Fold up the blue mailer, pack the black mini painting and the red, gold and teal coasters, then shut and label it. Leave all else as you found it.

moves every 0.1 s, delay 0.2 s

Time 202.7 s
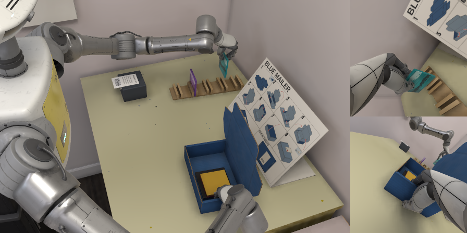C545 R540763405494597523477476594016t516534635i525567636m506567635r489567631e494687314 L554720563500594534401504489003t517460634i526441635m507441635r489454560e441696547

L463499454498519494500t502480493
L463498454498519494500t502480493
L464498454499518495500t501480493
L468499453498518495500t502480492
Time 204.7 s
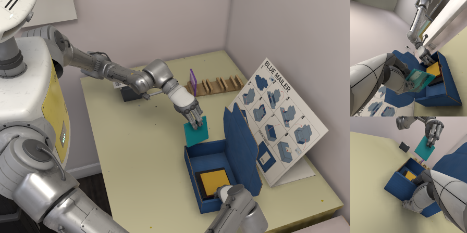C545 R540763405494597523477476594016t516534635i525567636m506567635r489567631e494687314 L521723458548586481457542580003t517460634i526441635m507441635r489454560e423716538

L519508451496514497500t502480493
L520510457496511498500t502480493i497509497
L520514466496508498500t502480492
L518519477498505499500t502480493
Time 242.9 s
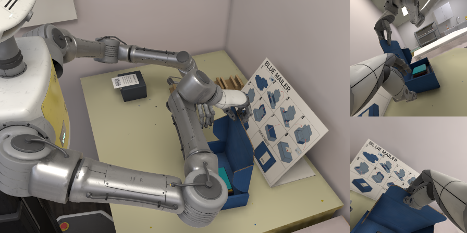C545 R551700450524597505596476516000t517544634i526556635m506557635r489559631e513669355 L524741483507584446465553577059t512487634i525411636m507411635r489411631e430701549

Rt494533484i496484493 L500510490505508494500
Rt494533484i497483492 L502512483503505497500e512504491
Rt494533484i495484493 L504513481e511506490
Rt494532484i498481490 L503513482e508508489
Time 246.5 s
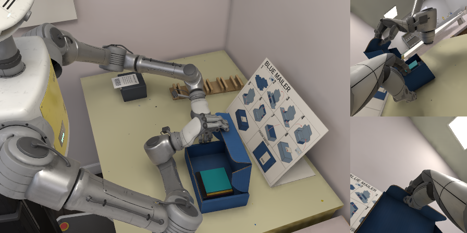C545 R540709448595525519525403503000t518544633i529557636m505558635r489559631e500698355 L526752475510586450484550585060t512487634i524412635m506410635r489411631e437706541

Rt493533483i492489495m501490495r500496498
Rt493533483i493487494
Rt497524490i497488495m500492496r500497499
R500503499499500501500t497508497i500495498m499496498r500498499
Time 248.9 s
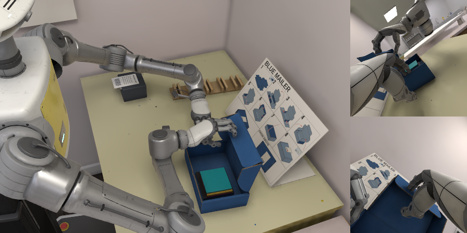C545 R543721448576563515560423521061t513515634i522592634m507592633r489589631e502695349 L526752475510586450484551585060t512487634i524412635m506411635r489411631e437706541

Ri501495501m500497502
Ri502494501m500495502
Ri502494501m500494501
Ri502495500m500494500
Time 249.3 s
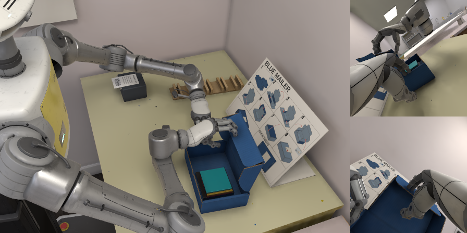C545 R543721448576564515561423521064t512513634i524592635m507594635r489589631e502695349 L526752475510586450484551585060t512487634i524412635m506411635r489411631e437706541

Rm500494500
Ri501496500m499494500
hold
Rm499494500 Lm500511500
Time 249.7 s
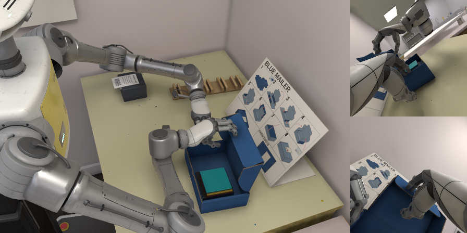C545 R543721448576564515561423521060t512513634i525588636m507591636r489589631e502695349 L526752475510586450484551585060t512487634i524412635m506411635r489411631e437706541

hold
Rm500495499
Ri499500499m500496499
R499502498t499496500i499504499m500500499r500504500
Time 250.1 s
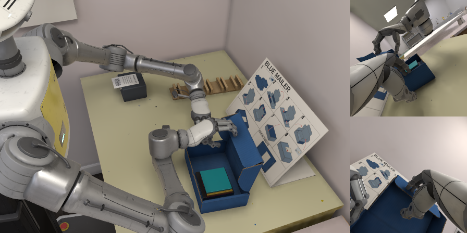C545 R543721448576564515561423521059t512513634i526587636m506589636r489589631e502695349 L526752475510586450484551585060t512487634i524412635m507411635r489411631e437706541

R496503498t499493500i499509500m500506500r500507500
R491503496499500502500t498490500i500512500m500510500r500510500 Lm499511500
R487504495499500503500t498489500i500513500m500514500r500511500
R486501495499500505500t498489500i500511500m500515500r500511500e499501497
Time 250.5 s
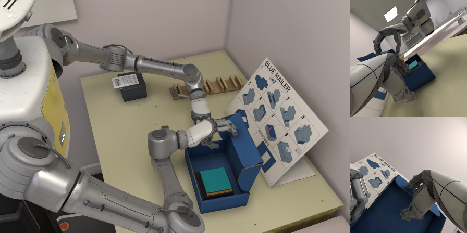C545 R541722447575564515561424521072t511507634i525595635m506596635r489596631e501696348 L526752475510586450484551585060t512487634i524412635m507411636r489411631e437706541

R488496495499500507500t498489499i500512500m500516499r500510500e501497497
R492489496498500509500t499490499m500516499r500510500e504493497
R497483498498500511500i499504500m500505500r500507500e506490498 Lm499511499
R501478500497500514500i499503498m500498500e508487500
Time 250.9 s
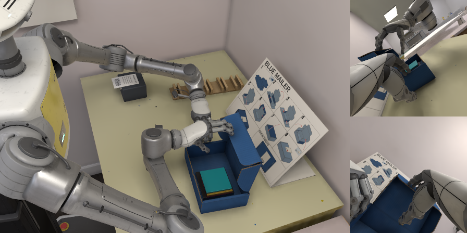C545 R536721446570570514566428522101t509495634i525611635m506613635r489608631e501696347 L526751475510586450484551585060t512487634i524412635m507411636r489411631e437706541

R504477500497501516500m500494501e510484502
R506477500497501517500e510482504
R508477501497502518500e510482506 Lm499510499
R510478501497503519500i501502499e510481508
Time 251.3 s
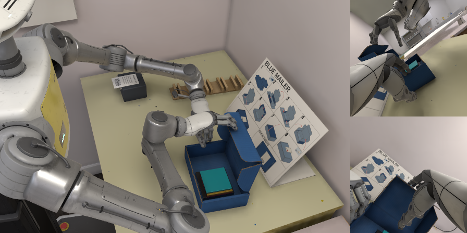C545 R536712446552585510581447524104t509489633i524611635m506613635r489613631e505689347 L526751475510586450484551585059t512487634i524412635m507412635r489411631e437706541

R512479501497503519500e510481510
R512481501497504518500e510480511
R512482501498504517500i500503499e508483512
R509486501498503513500
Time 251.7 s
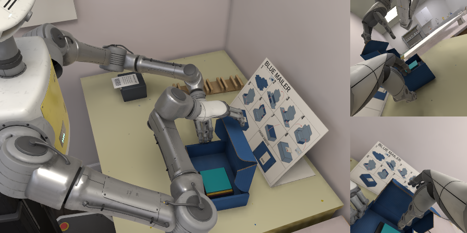C545 R540704446528596505593472522104t509490633i525609636m506613635r489613631e509681351 L526752475510586450484551585059t512487634i524412635m507412635r489411631e437706541

R505491500499502509500 Lm498509500
R502495500
R501498499500500501500
hold
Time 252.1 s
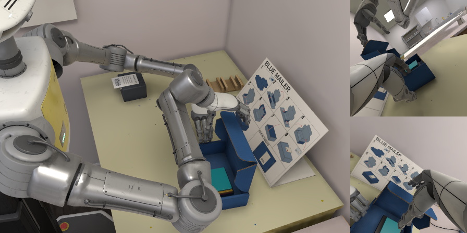C545 R542700447513599503597486519104t509490633i524609636m506613636r489613631e511678354 L526752475510586450484551585059t512487634i524412635m506411635r489411631e437706541

hold
R500500499
hold
Lm499509500
R501501500
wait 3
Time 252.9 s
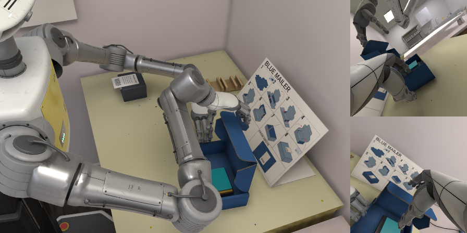C545 R542700447514599503597486519104t509490633i524609636m506613636r489613631e511678354 L526752475510586450484551585060t512487634i524412635m506411635r489411631e437706541

R503507499500500501500 Lm500509500
R505516500500500503500
R504526501499500505500
R501531500499500506500 Lm499510499
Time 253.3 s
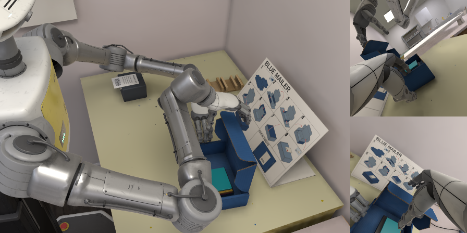C545 R543701447513599503597487519104t509490633i524609636m506613636r489613631e510678354 L526752475510586450484551585060t512487634i524412635m506411635r489411631e437706541

R493528498499500507500e496510499
R484520496499500506500
R476512495499500504500i501503499
R472509494499500503500i501504499
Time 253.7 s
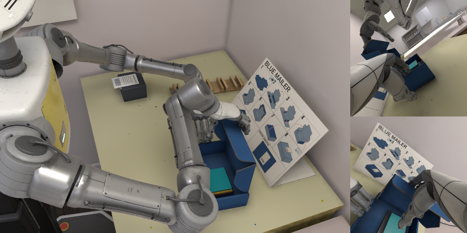C545 R542714447504600501598496519104t509490633i524610636m506613636r489613631e508683354 L526752475510586450484551585059t512487634i524412635m507411635r489411631e437706541

R471509493 Lm499509500
R472512493
R473516493
R475518494500500502500e493512495
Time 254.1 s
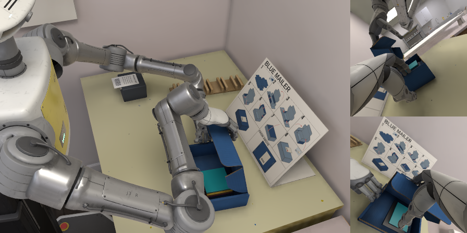C545 R530718445501600500598499519104t509490633i525615634m506613635r489613631e506689352 L526752475510586450484551585059t512487634i524412635m506411635r489411631e437706541

R477520493499500504500i500499500
R482521493499500506500
R487519493498500508500i500498500m500498500
R493515493498500508500i499499501
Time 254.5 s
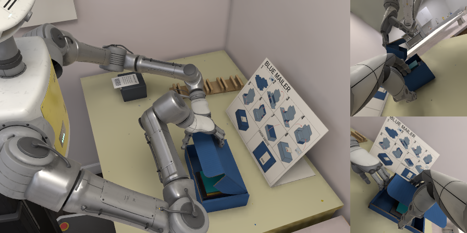C545 R520725442498600500598502520104t509490633i525614634m507614635r489613631e502694350 L526752475510586450484551585060t512487634i524412635m506411635r489411631e437706541

R497509494
Rm499500501
R500501498500500501500 Lm499510500
Ri500499500
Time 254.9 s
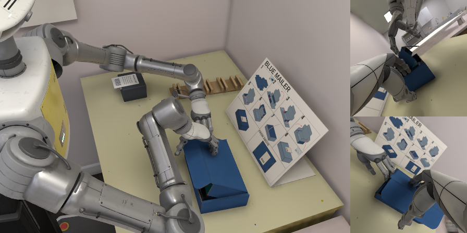C545 R517730441491600498598509520104t509489633i525613635m507613635r489613631e501696349 L526752475510586450484551585060t512487634i524412635m507411635r489411631e437706541

Rt501504501i500496501m499497500r500498500
R501501499t501508501i500493501m499494500r500495500
Rt502510501i500490501m499491500r500492500
R502501499t502511500i500488500m499489500r500490500
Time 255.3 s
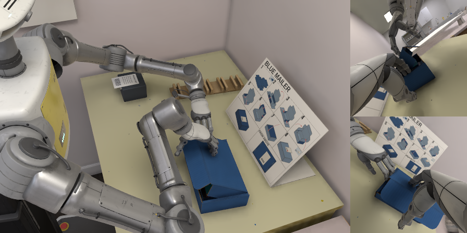C545 R517730440490600498597510520104t509492633i525612635m507612635r489612631e501696349 L526752475510586450484551585060t512487634i524412635m506411635r489411631e437706541

R502500499500500500500t502510500i500487500m500488500r500489500
R502500499500500499500t502510500i500487500m500488500r500489500
R502501499t501505500i500493500m500488500r500489500
R502501499500501499500t501505500i500493500m500489500r500495500
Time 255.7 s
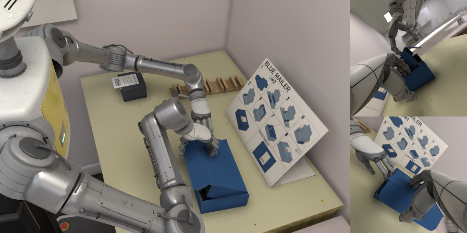C545 R518730440491600498598509520080t511505634i525600635m507602635r489600631e501696349 L526752475510586450484551585060t512487634i524412635m507411635r489411631e437706541

R503501500501501499500t501504500i500494500m500495500r500496500
R503501500501500499500m500495500r500498500
R503501499500500499500t500502500m500499500
R503501499500500499500t500512499i499492500m500496500
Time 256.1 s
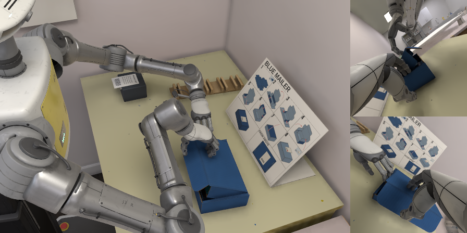C545 R519731441492600498598508519066t512510634i525592635m507594635r489592631e501696349 L526752475510586450484551585060t512487634i524412635m507411635r489411631e437706541

R503501500500500499500t501520497i499488499m500494499
R503501499501500499500t500498500i500501500m500498500
R503501499501500498500
R503501499i500507501
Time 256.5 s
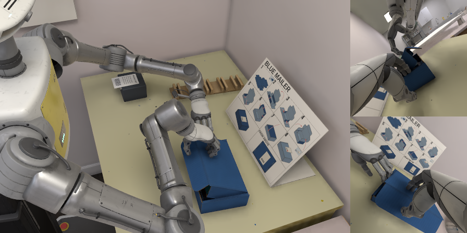C545 R521731441494600499598506519050t514521633i525586635m507589635r489590631e501696349 L526752475510586450484551585060t512487634i524412635m507411635r489411631e437706541

R503501499500500499500
R503501500500500499500i500501500
R503502500500500498500t500501500i500498500m500499501r500498500
R502502499501500496500t500504500i500499500m500500501
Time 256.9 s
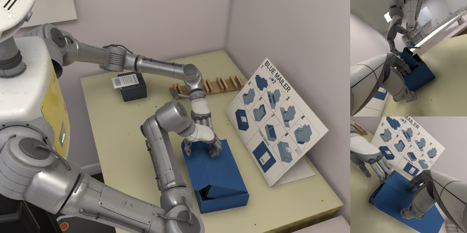C545 R522732441496600499598504519062t512512634i525591636m507590635r489590631e501696348 L526752475510586450484551585060t512487634i524412635m506411635r489411631e437706541

R502503499502500494500t501509500i500497500m500498500r500495500
R502504499502500492500t501509500
R502505499502500491500t500508500
R502505499502500490500t500507499i500498500m500497500r500497500e498503497
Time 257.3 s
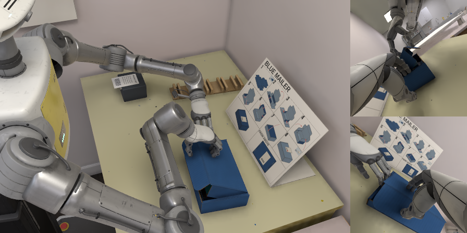C545 R524732441503600501598497520058t513515634i525589636m507589635r489587631e500697347 L526752475510586450484551585060t512487634i524412635m506411635r489411631e437706541

R502506499502500490500t500507499i500497500e498502497
R503505500502501491500t500507499m500497500r500497500
R503506500502501491500t500506500i500498500
R502506499502500491500t500505500
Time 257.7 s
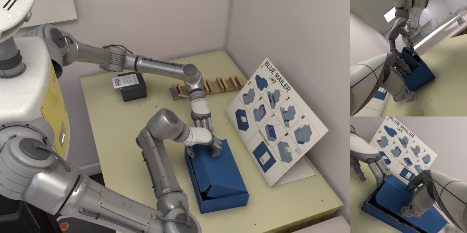C545 R525734441517599503597483519050t513519634i525586635m507586635r489584631e499699346 L526752475510586450484551585059t512487634i524412635m506411635r489411631e437706541

R500506499502500491500t500505500
R499507499502500491500t500506499i500499500m500499500
R498509499502500492500t500507499i500498500
R498510499502500493500t500508499m500499500
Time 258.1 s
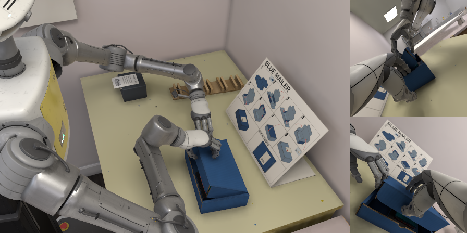C545 R525736441529596505594471518049t514520634i525585635m507585635r489582631e497701346 L526752475510586450484551585059t512487634i524412635m506411635r489411631e437706541

R497510499502500493500t500508499i500498500
R497511499502500493500t500505500r500501500
R497512498501500494500t499499500i500501500r500502500
R497511499501500495500t499495501
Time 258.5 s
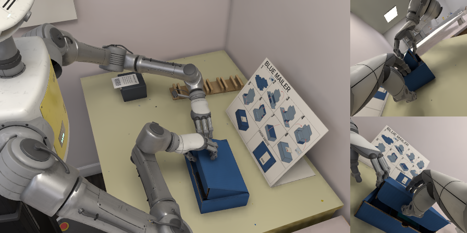C545 R524739441538592507590461518044t514523633i525583636m507584635r489582631e494704345 L526751475510586450484551585059t512487634i524412635m506411636r489411631e437706541

R497510499501500496500t499494501i500501500r500502500e497504500
R497509499m500500501e498502500 Lm499510498
R498507498501500499500t500498500
Rt500499500
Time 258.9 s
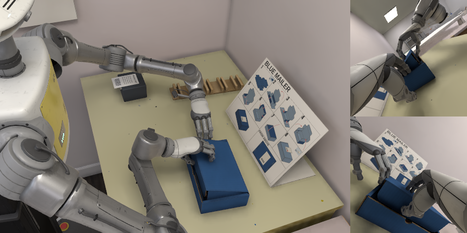C545 R523742441544589509588455518050t513518634i525584635m506585635r489584631e493706345 L526751475510586450484551585060t512487634i524412635m506411636r489411631e437706541

Rm500498500
R501503499
hold
Rt500498500i500502500m500500499r500503500
R500502499499500502500t499494500i500506500m500504500r500506500
R500501499499500505500t499491500i500508500m500507500r500507500
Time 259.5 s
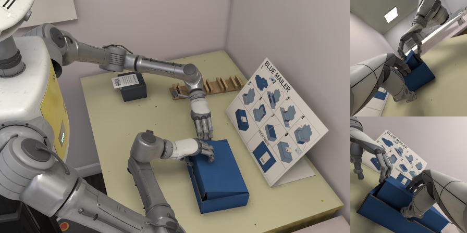C545 R522743441545589509587454517053t513516634i525585636m507586636r489585631e493706345 L526752475510586450484551584060t512487634i524412635m506411636r489411631e437706541

R499500498498500509500t498490500i501508500m500507500 Lm499510498
R498498498497500513500t499496500i500500499m500501500r500499500
R497496498497500515500t500499500i500501500m500501500r500502500e506493501
R498497498497500516500m500501500r500503500e507492502 Lm499510498
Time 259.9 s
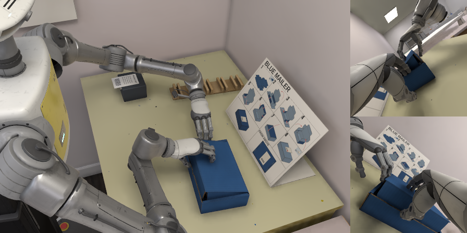C545 R521743440534594507592465518070t512508634i525593635m507594635r489592631e493706345 L526752475510586450484551584059t512487634i524412635m507411636r489411631e437706541

R498498498496500517500
R498499498496500518500m499499500
R498500499497500517500m499498500 L499505500
R498502499497500514500m499497500 L499503500
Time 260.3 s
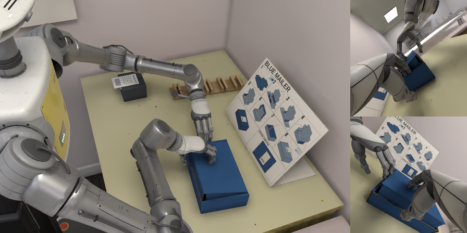C545 R520742440510599502598489519071t512508634i525594636m507597635r489594631e496703345 L526752474510586450484551585059t512487634i524412635m507412634r489411631e437706541

R499504499498500511500m500496500e504495503 L499500500
R499505499499500508500m500496500 L499495501
R500505499499500505500m500496500 L498488506m500509500
R499505499t500501500i500499500r500498500 L496482510501499500500t500499500i501502501m500502501r500502500
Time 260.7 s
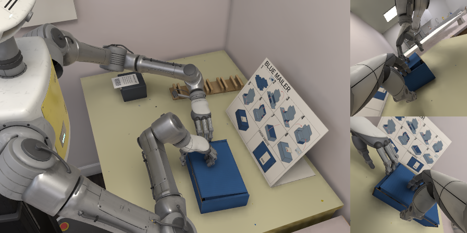C545 R519744440493600499598507520070t512508634i525594636m506595635r489594631e497701346 L526751475509587451483549585056t512487634i524412635m506419634r489411631e437706542

R499505499t501504500i500496500m500495500r500495500 L495480514501497500500t501496499i501505500m501500501r500505500
R499505499m500496500 L495481516501494500500t501492500m501501501r500509500
R501505500t501504500i500495500 L496482515501489500500t501495500i500505500r500505500
R501504500t500504500i500497500 L496485511501485501500t501496500i500505500m500501500r500505500
